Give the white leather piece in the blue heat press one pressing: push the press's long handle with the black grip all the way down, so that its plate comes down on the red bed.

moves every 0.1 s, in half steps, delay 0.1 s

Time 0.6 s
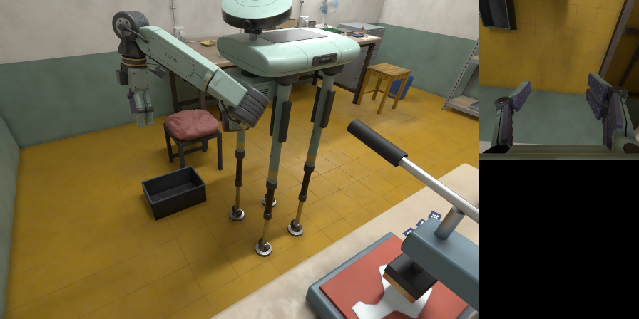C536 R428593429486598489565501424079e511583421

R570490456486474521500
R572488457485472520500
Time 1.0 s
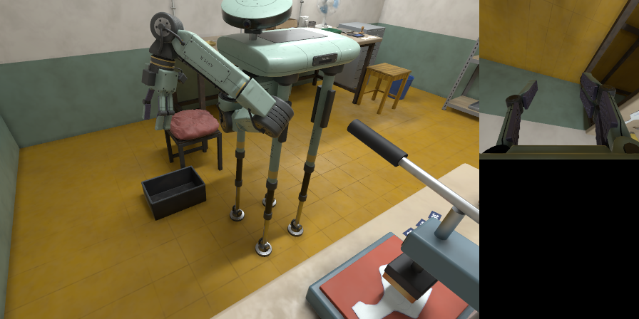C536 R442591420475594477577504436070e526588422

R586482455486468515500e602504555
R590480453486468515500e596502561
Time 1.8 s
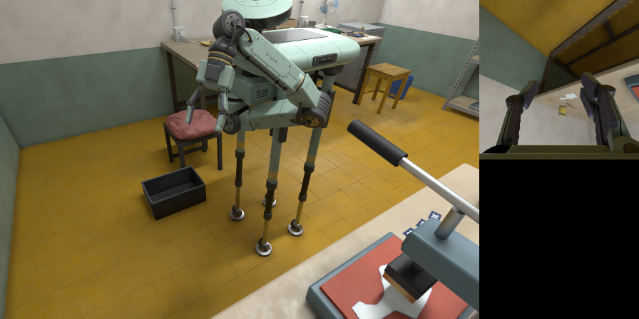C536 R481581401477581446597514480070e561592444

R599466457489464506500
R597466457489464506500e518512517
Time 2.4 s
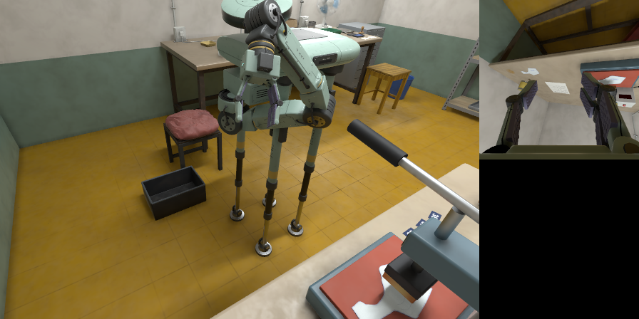C536 R514570387497574432596521518070e568595451

R594460460489464506500e501498502
R592460461489462504500e498494501
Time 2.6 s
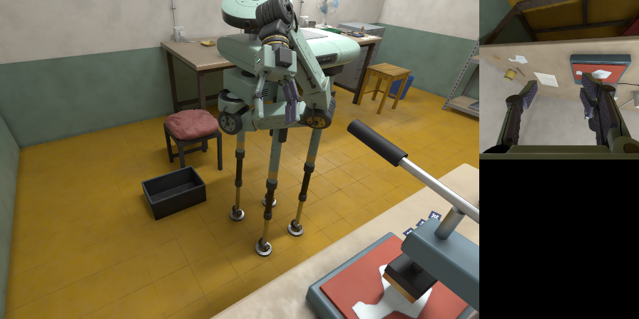C536 R525566383503571430592525530070e568596451

R587460463487464504500e496490501
R577462466487468504500e495492497
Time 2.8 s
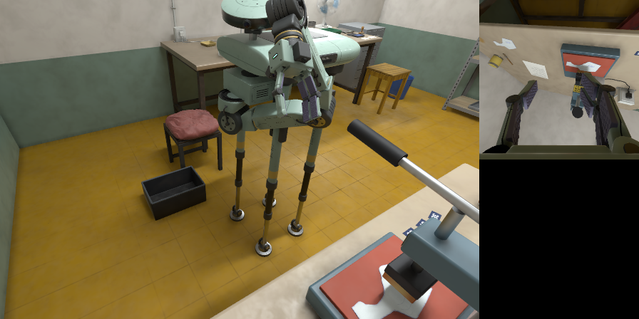C536 R535561379512569428587528541070e568595451

R565468472489472504500e493488498
R546476479492480503500
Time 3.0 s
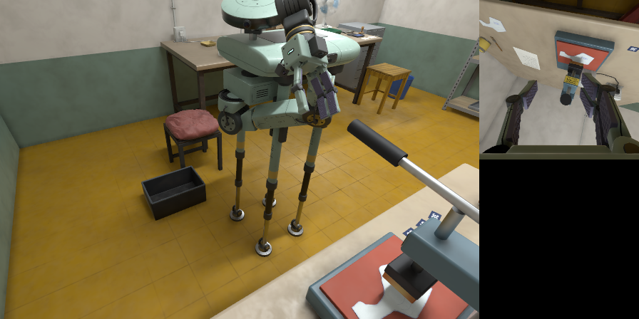C536 R544557375520565427580532551070e567594451

R525486485494488502500
R508494493
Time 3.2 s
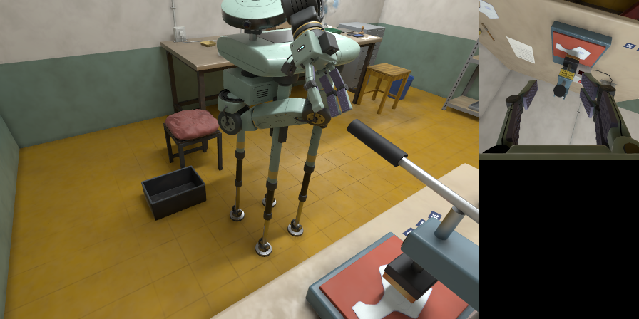C536 R547555374523565427577534554070e567593452

hold
hold
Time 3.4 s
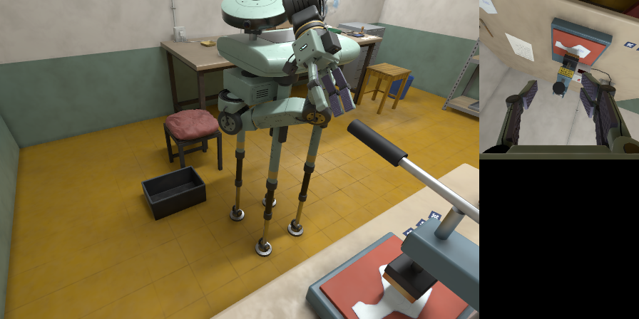C536 R548555373523564427577534554070e567593452

R501502496
R513506477504500499500
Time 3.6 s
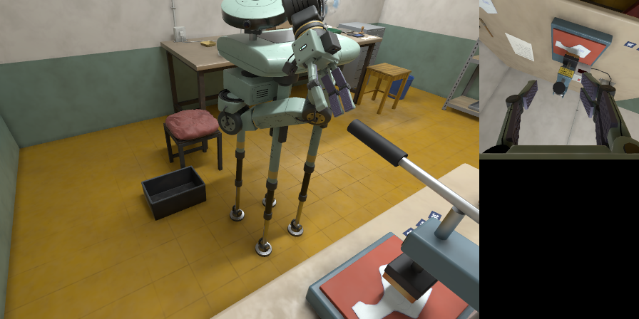C536 R548555373523564427577534554070e567593452

R527512453508502497472
R537520433510504499500
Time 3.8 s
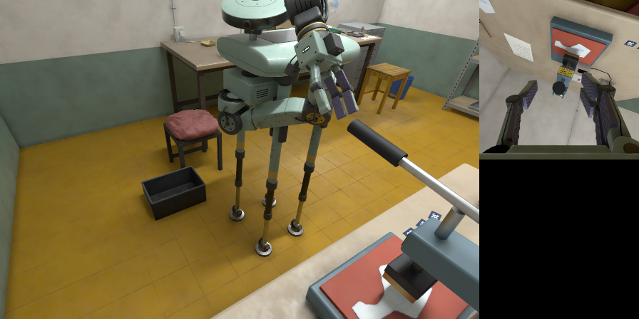C536 R551556368523566428577532555069e566592451

R544524422510504499500
R544524424510504499500e475496470
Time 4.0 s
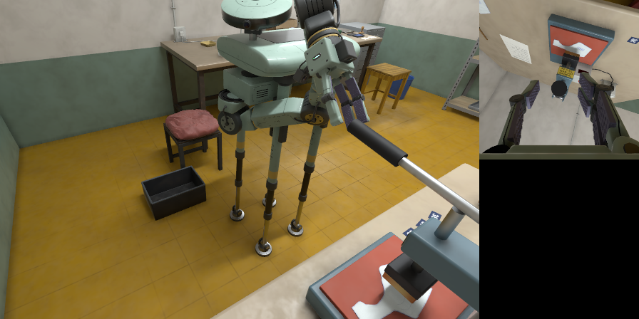C536 R554558362523568430578530555060e565592449

R536520436508504497500e472500465
R528516451506502498500e475500470
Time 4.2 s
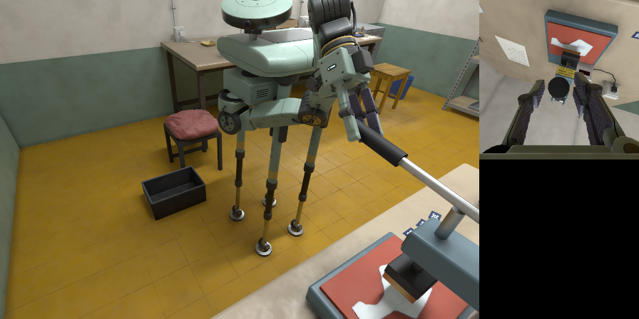C536 R559561354522571433579528555043e562591446

R518512467504500499500
R509506482
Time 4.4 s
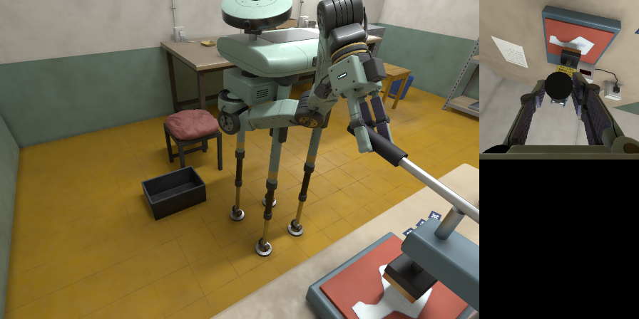C536 R561562350522572434579526555042e559591443

hold
hold
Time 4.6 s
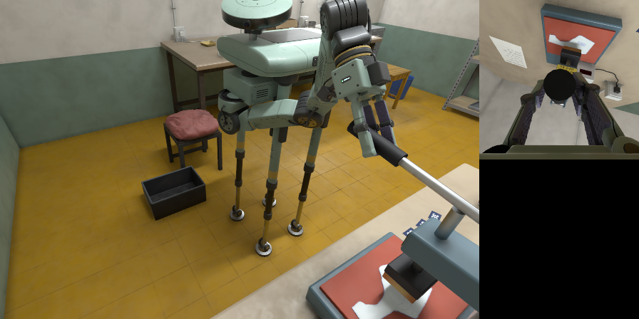C536 R562563348522572435580526555042e558591442

R503500501500500500476
hold
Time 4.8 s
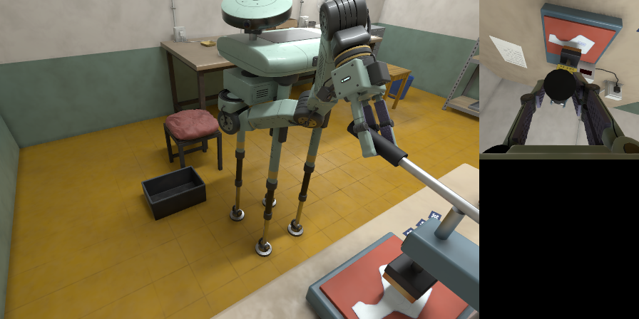C536 R562563348522572434580526555042e558591442

hold
hold
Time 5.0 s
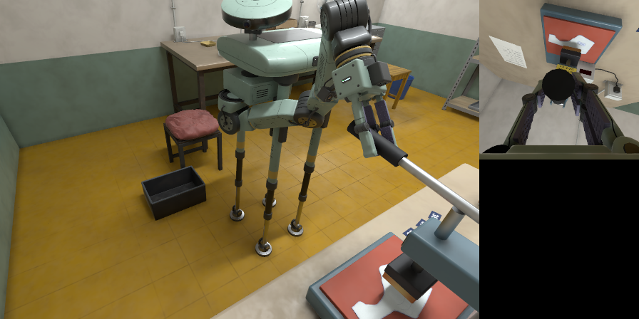C536 R562563348522572435580526555036e558591442

hold
hold
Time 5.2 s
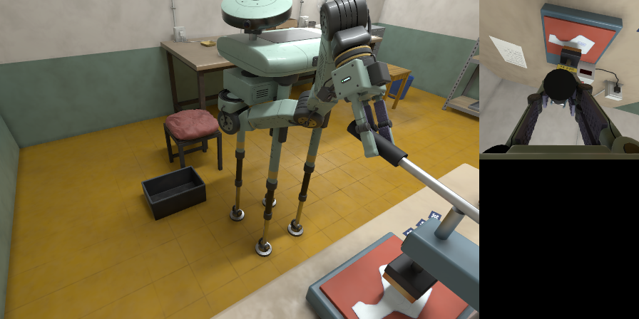C536 R562563348522572435580526555027e558591442

hold
hold
R501506502497500497500
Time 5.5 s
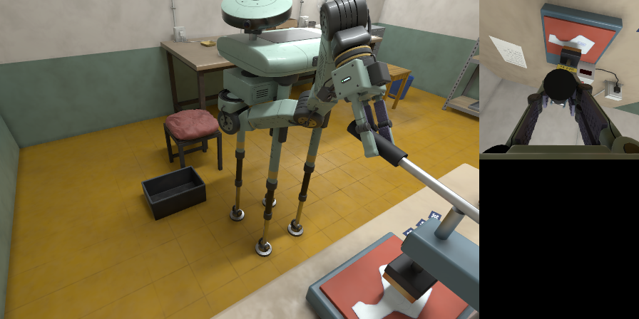C536 R562563348522572435580526555027e558591442

R501516502492500496500
R499532503489502493500
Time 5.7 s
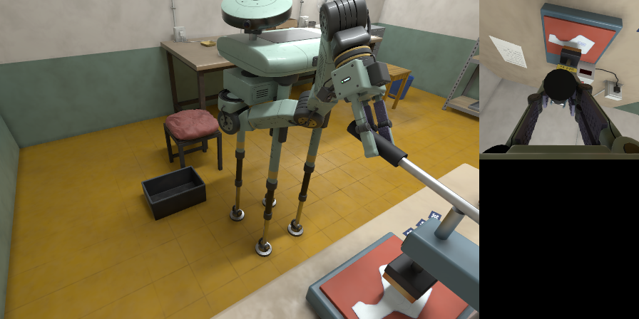C536 R562563348522572434580526555027e559591442

R499544503487502492500
R501552502484502490500
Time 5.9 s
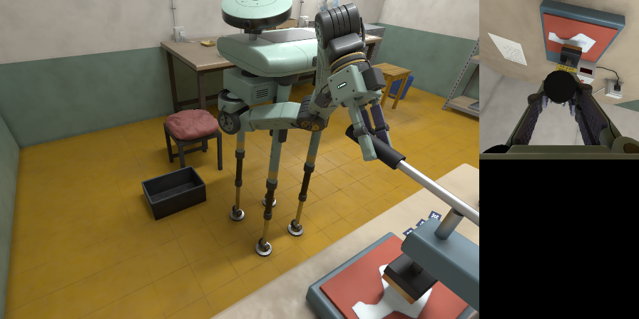C536 R562567348525567430580526554027e565599444

R500558500484502489500
R502560499486502490500e535580518
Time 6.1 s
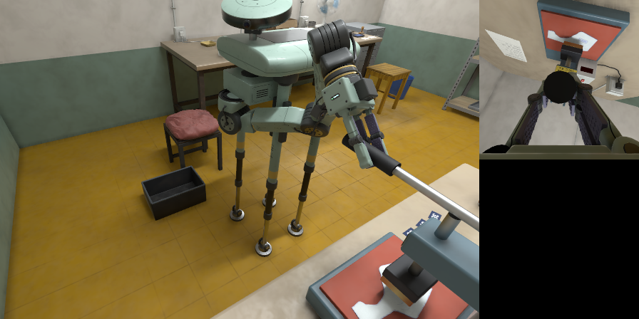C536 R561571349527563427581526553027e567603445

R503554497487502492500e520578502
R503544497489502493500e513570500
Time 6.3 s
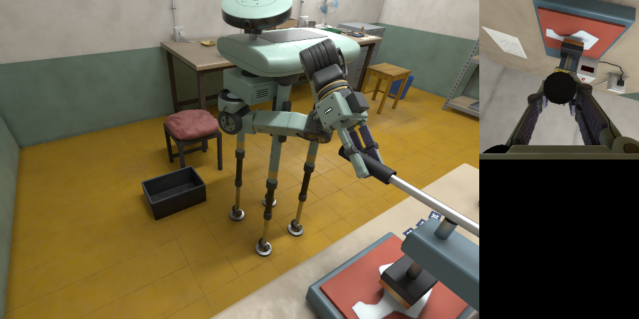C536 R562577349530557423582526551027e571611447

R503536497492502496500e505556496
R503528497497502497500
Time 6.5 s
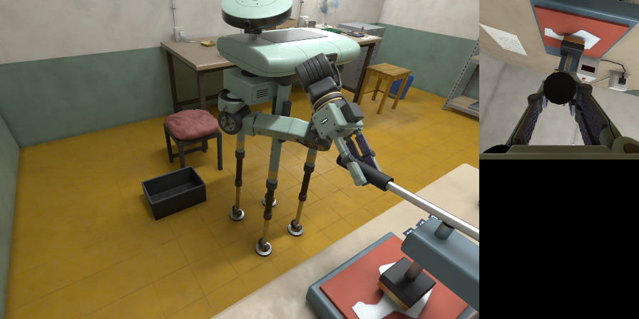C536 R562581348532551420583526550027e572618447

R503526497497502499500
R503520497499502498500e503526501
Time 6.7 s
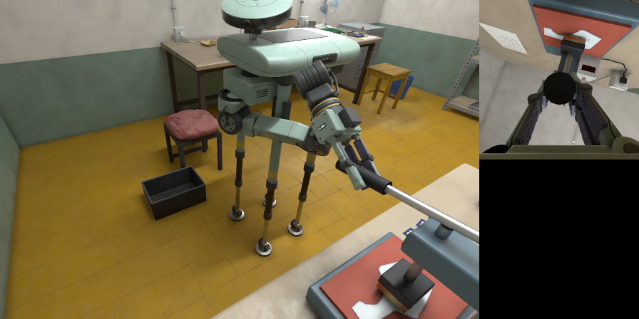C536 R562583348532549419583526549027e573623447

R503518497e499526490
R501516497
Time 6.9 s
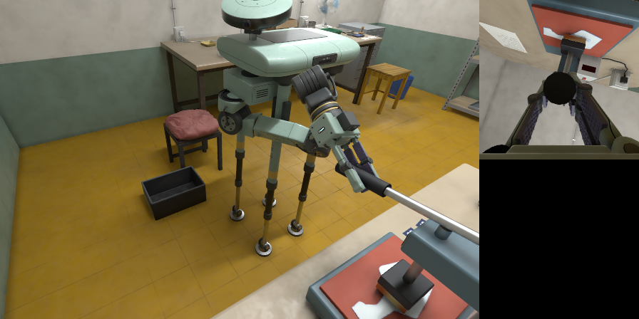C536 R562584348533548418584526549027e572625446

R501516497
R501514497
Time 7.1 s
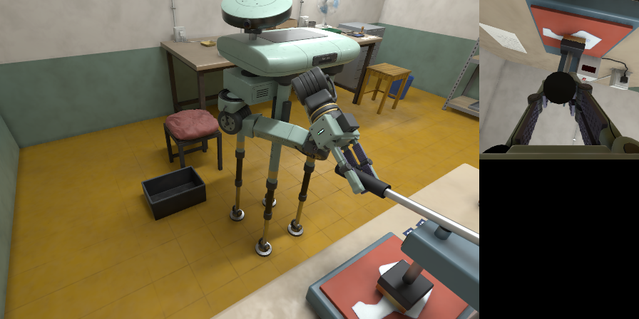C536 R562585348533547418584525548027e572626446

R501514497
R501514497
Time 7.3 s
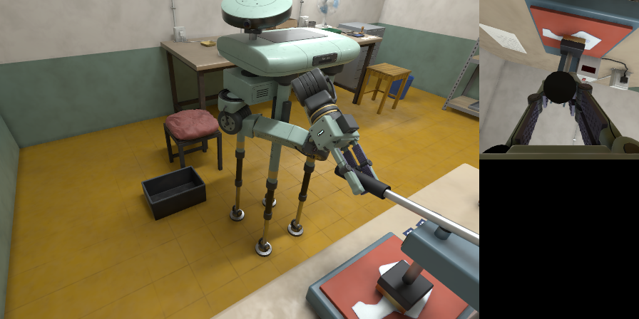C536 R562585348533547418584525549027e572626446

R501514497
R501514497
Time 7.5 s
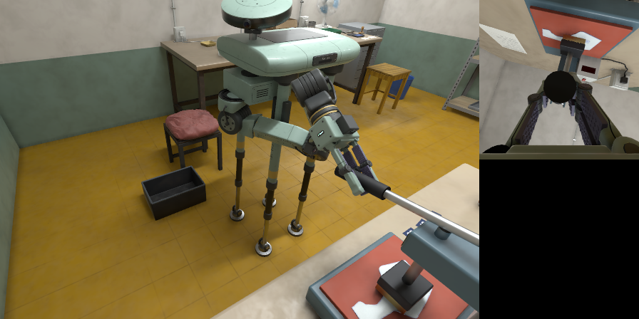C536 R562586348533547418584525549027e572627446

R501514497
R501514497
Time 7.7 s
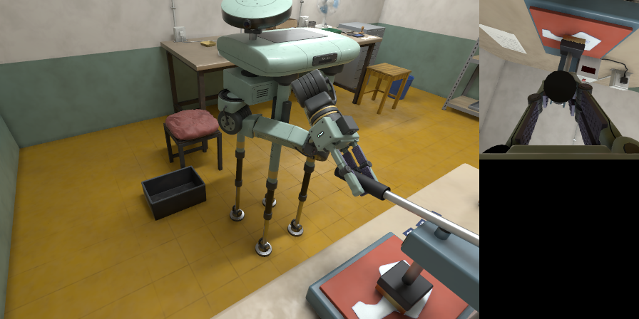C536 R562586348533547418584525549027e572627446

R501514497
R503514497
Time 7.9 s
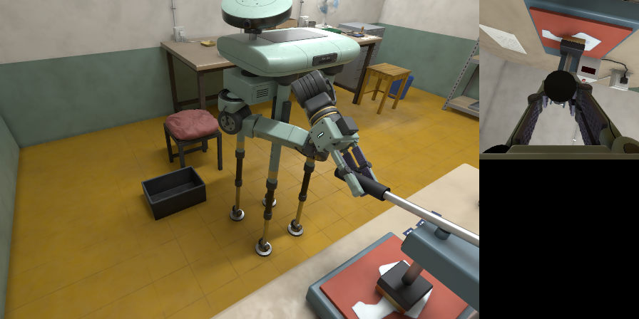C536 R562586348533547418584525548027e572627447

R503514497503502501500
R503516497
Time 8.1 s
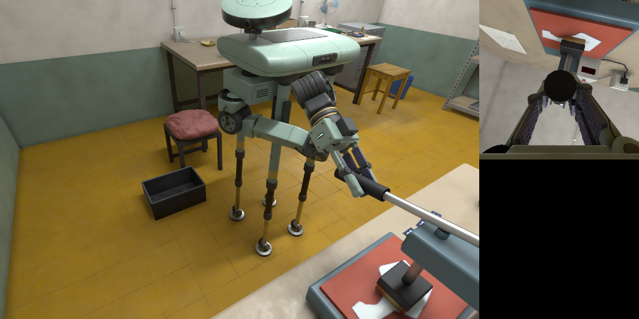C536 R562587348533547418584525548027e572627447

hold
R503516497
